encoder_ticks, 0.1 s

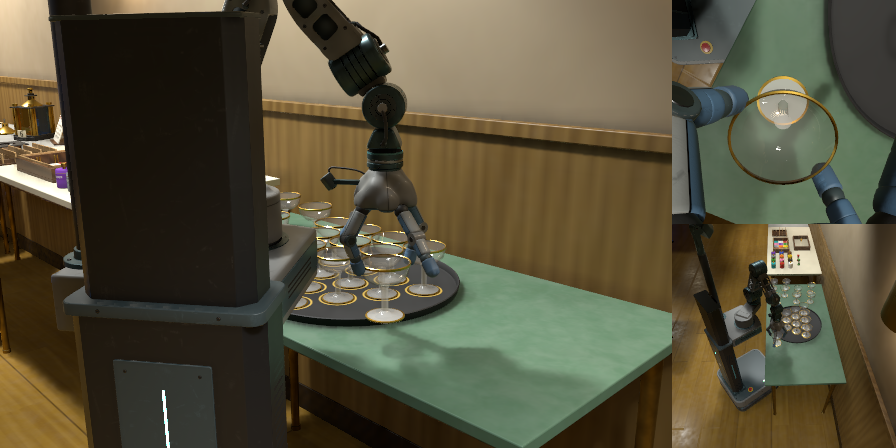R joints -28 115 14 133 0 32 -40, 219 -206 857, 0 0 -100, 67 -74 0, 82, tips 0 -52 157, 126 0 136, 0 49 158, -126 0 136. Torso joints 584. Base. Camera -918 -350 1227, 95 19 -26, 19 -98 -2
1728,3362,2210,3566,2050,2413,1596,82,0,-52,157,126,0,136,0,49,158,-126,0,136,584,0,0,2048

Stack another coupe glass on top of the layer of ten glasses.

1695,3285,2157,3566,2048,2469,1708,67,0,-47,157,126,0,136,0,42,157,-126,0,136,584,0,0,2048
